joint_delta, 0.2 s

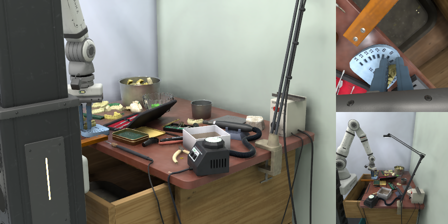R joints 63 20 141 0 19 -30, 210 -289 33, 0 0 -100, 54 84 0, 11. Torso joints 421. Base. Camera -1098 339 469, 78 -56 -27, -58 -81 -2

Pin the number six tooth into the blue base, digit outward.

R500506500499494501489 B500500500
